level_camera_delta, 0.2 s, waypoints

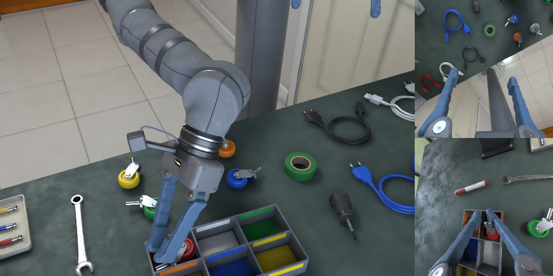R -74 551 359, -34 80 -49, -52 28 81, 14. L 229 326 721, 0 100 0, -96 0 27, 124. Camera 1413, 0 67 74, 100 1 0

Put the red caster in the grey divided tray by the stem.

R501483502501500500526
